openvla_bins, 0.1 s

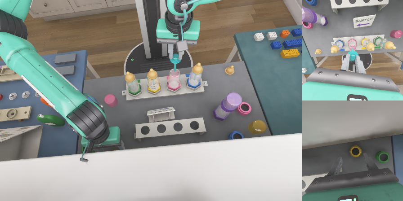R -140 178 578, 12 63 76, -99 13 5, 68. L 81 -151 534, 9 39 92, -98 -12 15, 19. Base. Camera 672, -9 -38 -92

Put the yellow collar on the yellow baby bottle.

126 131 129 128 128 128 158 128 128 128 128 128 128 33 128 128 128
